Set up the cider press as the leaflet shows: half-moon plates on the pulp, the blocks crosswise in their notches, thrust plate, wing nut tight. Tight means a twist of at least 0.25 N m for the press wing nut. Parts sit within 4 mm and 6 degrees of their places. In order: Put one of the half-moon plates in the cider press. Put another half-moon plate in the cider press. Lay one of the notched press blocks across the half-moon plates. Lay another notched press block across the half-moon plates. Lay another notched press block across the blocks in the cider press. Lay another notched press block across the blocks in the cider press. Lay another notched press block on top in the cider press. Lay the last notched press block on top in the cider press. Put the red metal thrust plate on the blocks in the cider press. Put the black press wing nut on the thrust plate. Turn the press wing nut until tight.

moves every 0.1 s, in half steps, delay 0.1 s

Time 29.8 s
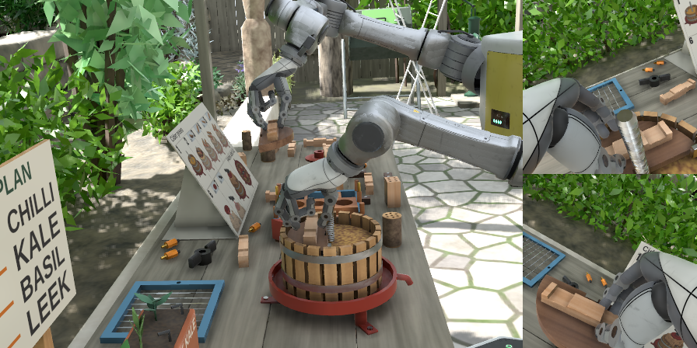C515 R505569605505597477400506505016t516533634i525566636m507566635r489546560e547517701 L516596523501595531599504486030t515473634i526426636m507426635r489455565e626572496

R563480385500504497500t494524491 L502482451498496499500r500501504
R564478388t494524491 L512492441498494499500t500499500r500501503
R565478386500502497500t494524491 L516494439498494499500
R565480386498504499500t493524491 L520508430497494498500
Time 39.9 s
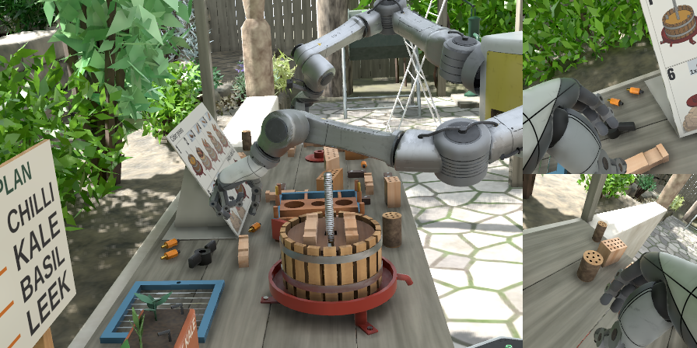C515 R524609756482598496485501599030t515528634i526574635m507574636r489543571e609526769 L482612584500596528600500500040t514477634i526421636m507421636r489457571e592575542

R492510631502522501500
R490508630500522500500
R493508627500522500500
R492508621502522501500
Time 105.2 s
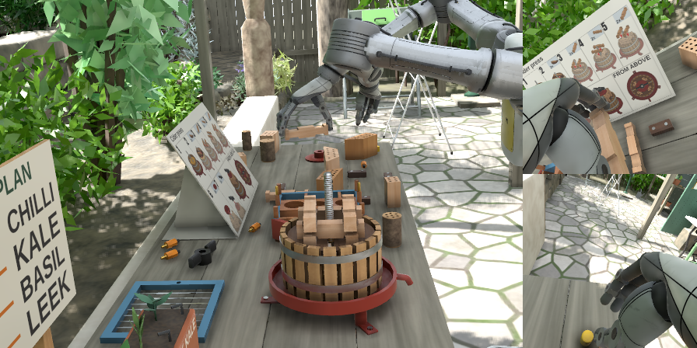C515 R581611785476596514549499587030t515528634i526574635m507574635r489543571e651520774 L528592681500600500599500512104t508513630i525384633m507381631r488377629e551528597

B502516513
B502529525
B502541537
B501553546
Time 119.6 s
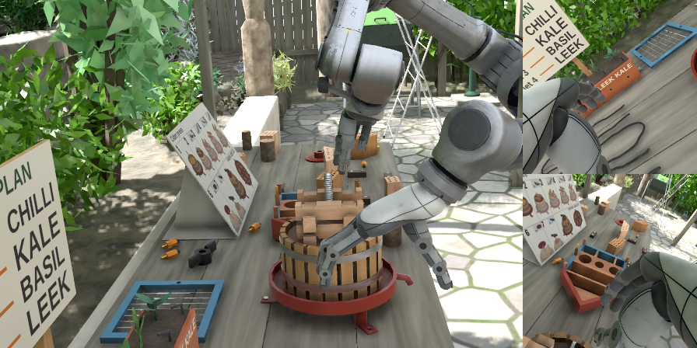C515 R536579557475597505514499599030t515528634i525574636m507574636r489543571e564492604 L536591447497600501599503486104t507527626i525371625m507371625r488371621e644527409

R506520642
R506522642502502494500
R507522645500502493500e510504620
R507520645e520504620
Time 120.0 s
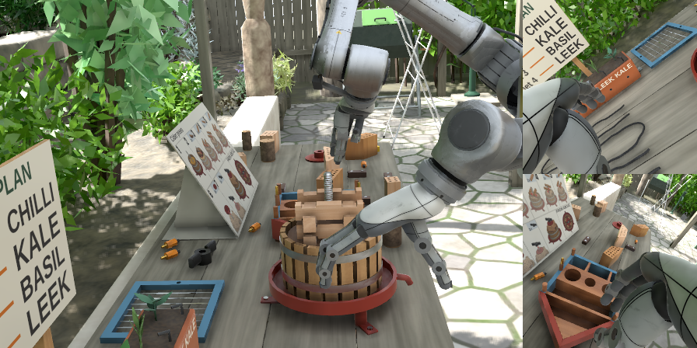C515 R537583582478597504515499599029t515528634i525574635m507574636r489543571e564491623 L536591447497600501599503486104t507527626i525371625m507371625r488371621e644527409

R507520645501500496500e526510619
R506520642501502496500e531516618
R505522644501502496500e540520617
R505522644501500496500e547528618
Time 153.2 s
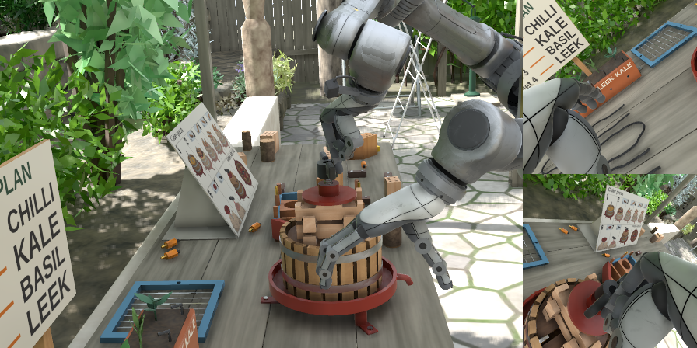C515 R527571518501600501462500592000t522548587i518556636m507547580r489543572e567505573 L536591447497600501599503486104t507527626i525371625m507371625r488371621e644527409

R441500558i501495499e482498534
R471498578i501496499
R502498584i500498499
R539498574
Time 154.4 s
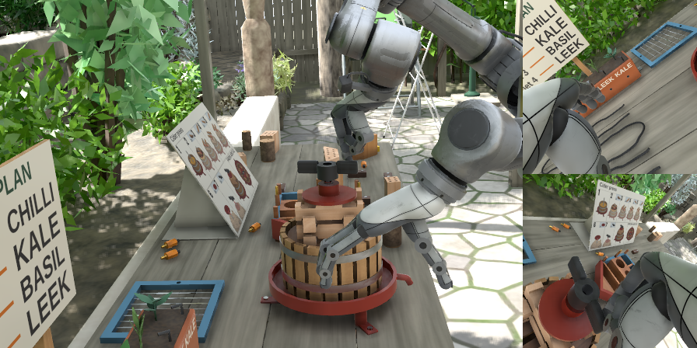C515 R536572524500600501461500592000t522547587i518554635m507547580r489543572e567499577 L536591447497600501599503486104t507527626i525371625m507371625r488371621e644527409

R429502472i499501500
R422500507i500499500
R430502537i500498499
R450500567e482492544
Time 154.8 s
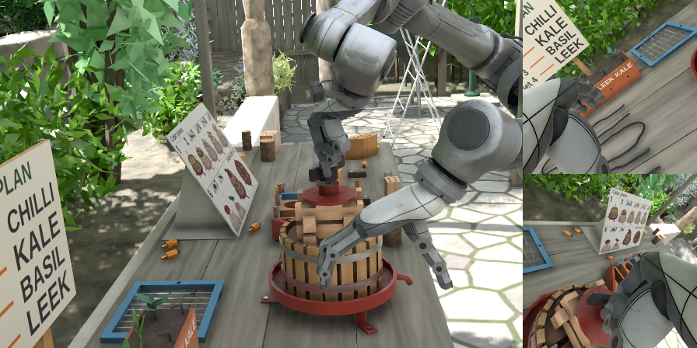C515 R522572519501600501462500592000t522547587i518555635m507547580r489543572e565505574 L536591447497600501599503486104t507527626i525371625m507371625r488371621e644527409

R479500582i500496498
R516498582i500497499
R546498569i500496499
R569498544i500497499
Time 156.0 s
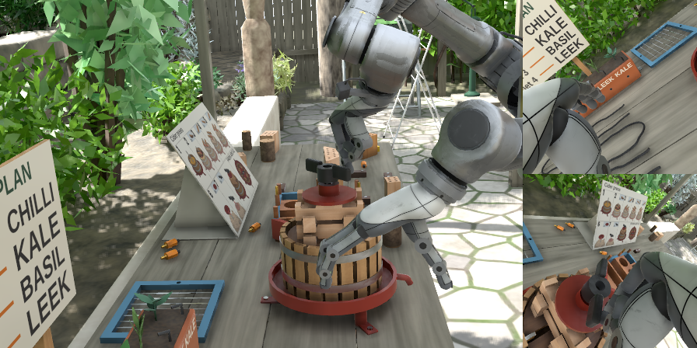C515 R533573520501600501462500592000t522547587i519548633m507547580r489543572e567502574 L536591447497600501599503486104t507527626i525371625m507371625r488371621e644527409

R424500515i500496498
R436500549i499501500e482506524
R457500570
R492500581
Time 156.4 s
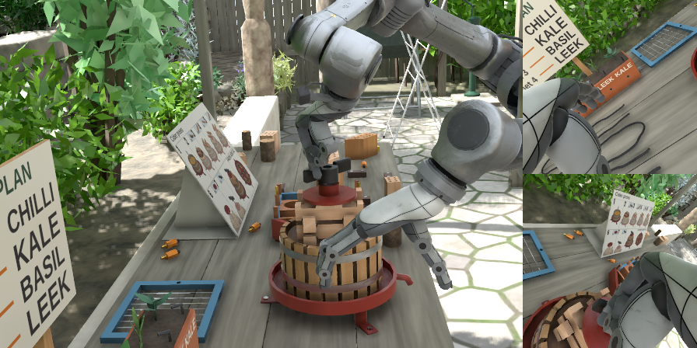C515 R520573522501600501462500592000t522547587i520544631m507547580r489543572e565505575 L536591447497600501599503486104t507527626i525371625m507371625r488371621e644527409

R523500580i499503501
R554498561
R575498536
R583496502
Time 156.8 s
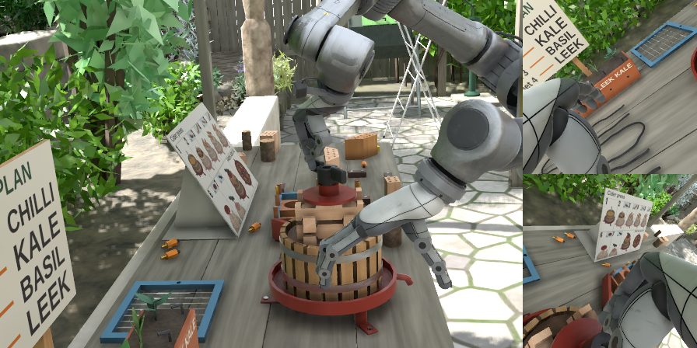C515 R524574537500600499461500592000t522547587i520546632m507547580r489543572e564496591 L536591447497600501599503486104t507527626i525371625m507371625r488371621e644527409

R576498469
R553500440
R525500426e516520425
R491500426
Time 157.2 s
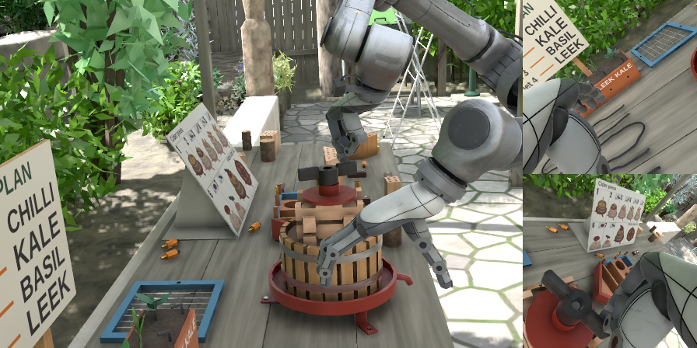C515 R537574530500600500461500592000t522547587i519549633m507547580r489543572e567496582 L536590447497600501599503486104t507527626i525371625m507371625r488371621e644527409

R461500436i500497499
R434502461
R423502490i500496498
R425500527i501495498
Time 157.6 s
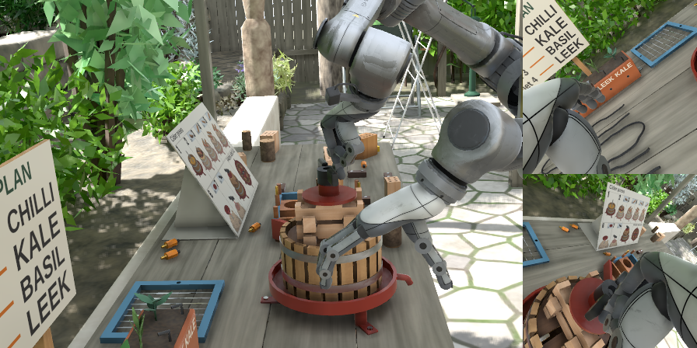C515 R528574518501600501462500592000t522547587i519547632m507547580r489543572e567505572 L536591447497600501599503486104t507527626i525371625m507371625r488371621e644527409

R441500556
R467500578i500498499
R496500582
R517498565
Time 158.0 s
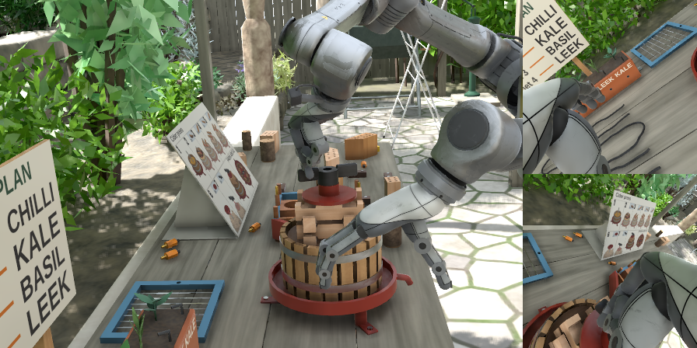C515 R517575527501600500461500592000t522547587i521541630m507547580r489543572e563504579 L536591447497600501599503486104t507527626i525371625m507371625r488371621e644527409

R525496544i499503501
R522498524i499503501
R518498516
R514498511i499504503
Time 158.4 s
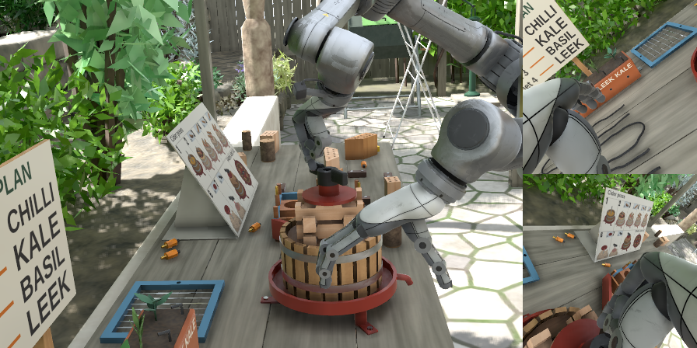C515 R520575536500600500461500592000t522547587i521540628m507547580r489543572e562498589 L536591446497600501599503486104t507527626i525371625m507371625r488371621e644527409

Ri499505503
hold
Ri499503501
R508496503i499506503
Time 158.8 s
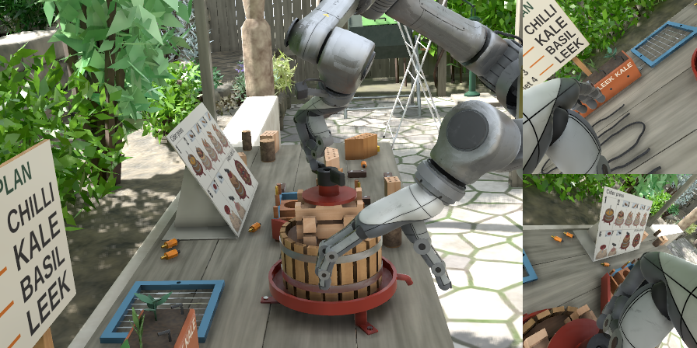C515 R521575537500600500462500592000t522547587i521539629m507547580r489543572e562498590 L536591447497600501599503486104t507527626i525371625m507371625r488371621e644527409

R498496496i498507503
R488494489i498508504
R488490489
R490482493i499505502
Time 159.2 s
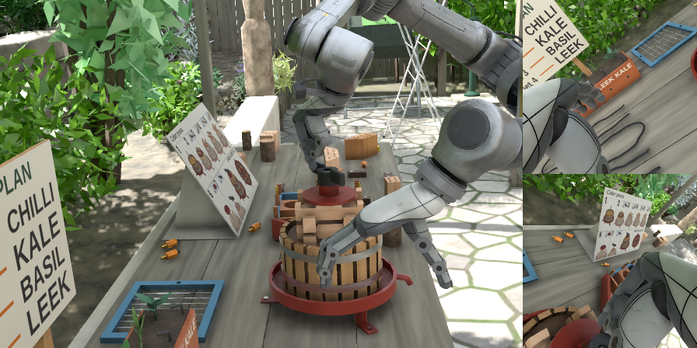C515 R520574535500600500462500592000t522547587i520546632m507547580r489543572e563500587 L536590447497600501599503486104t507527626i525371625m507371625r488371621e644527409

R498462499i499504502e513488490
R504446505
R510438510i500502501
R514442515
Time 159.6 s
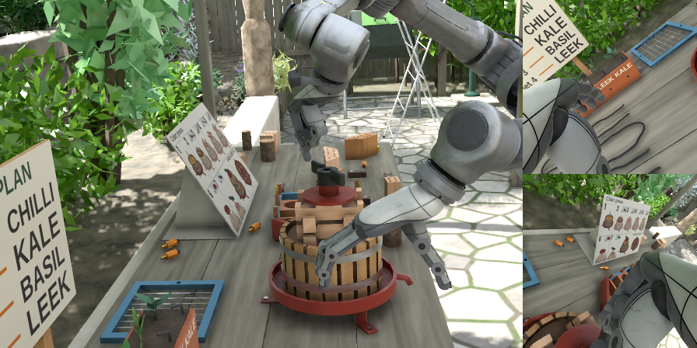C515 R519568535501600500461500592000t522547587i519551634m507547580r489543572e565497587 L536591447497600501599503486104t507527626i525371625m507371625r488371621e644527409

R518448523
R523454532
R530456543e521460536
R540454553e534446541
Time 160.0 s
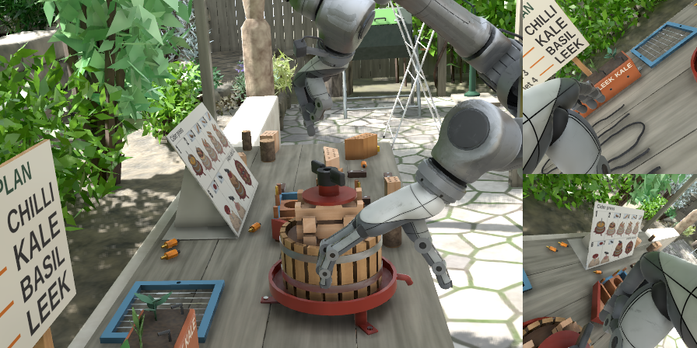C515 R523556540500600500461500592000t522547587i519552635m507547580r489543572e569488595 L536591447497600501599503486104t507527626i525371625m507371625r488371621e644527409

R552450564e539442554
R556450569e535450564
R546458562
R534470545
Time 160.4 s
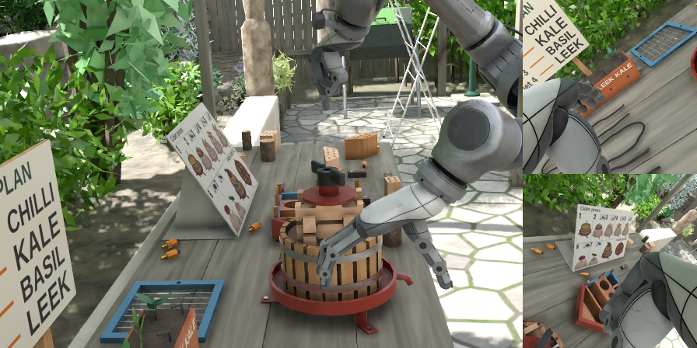C515 R532546552499600500461500592000t522547587i519552635m507547580r489543572e577477607 L536590447497600501599503486104t507527626i525371625m507371625r488371621e644527409

R519484524
hold
hold
hold
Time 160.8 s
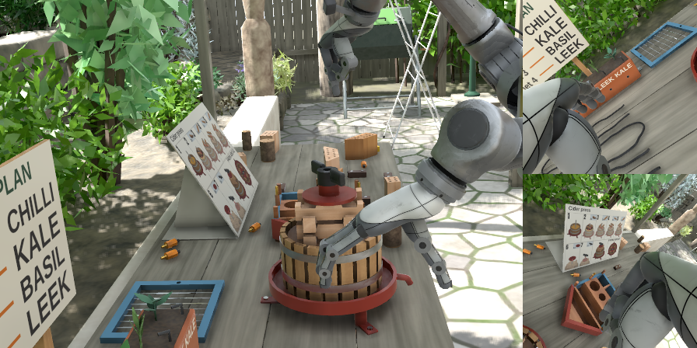C515 R536544556500600500461500592000t522547587i519552635m507547580r489543572e578475610 L536591447497600501599503486104t507527626i525371625m507371625r488371621e644527409

hold
hold
hold
hold
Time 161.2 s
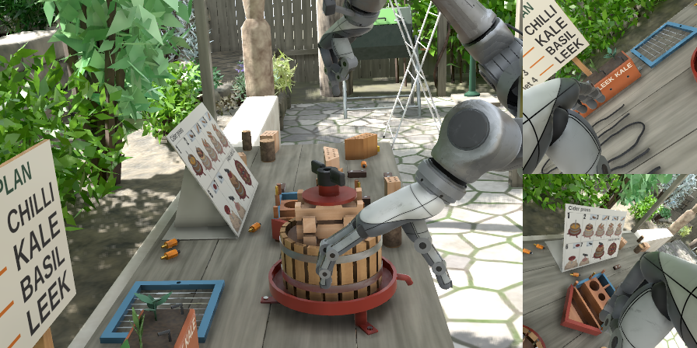C515 R536544556500600500461500592000t522547587i519552635m507547580r489543572e578475610 L536591447497600501599503486104t507527626i525371625m507371625r488371621e644527409

hold
hold
hold
hold
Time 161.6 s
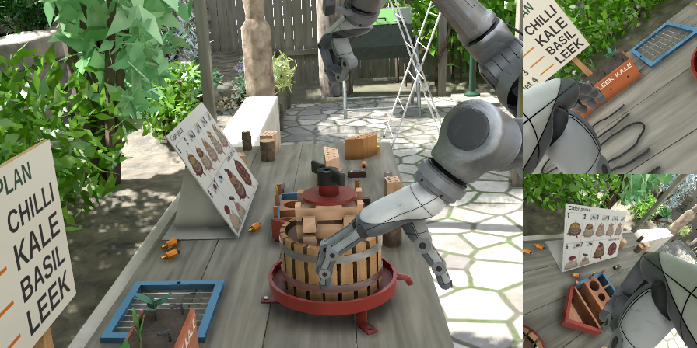C515 R536544556500600500461500592000t522547587i519552635m507547580r489543572e578475610 L536591447497600501599503486104t507527626i525371625m507371625r488371621e644527409

hold
hold
hold
hold
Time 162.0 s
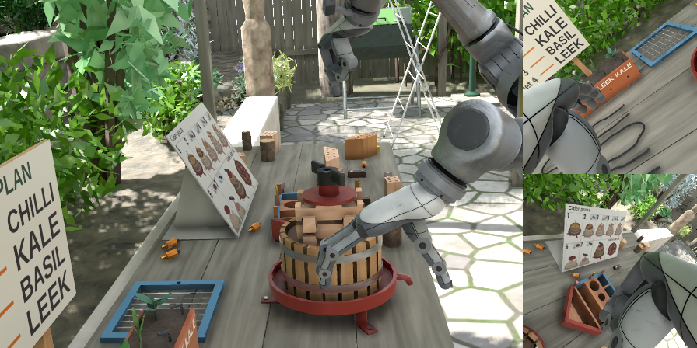C515 R536544556500600500461500592000t522547587i519552635m507547580r489543572e578475610 L536591447497600501599503486104t507527626i525371625m507371625r488371621e644527409

done
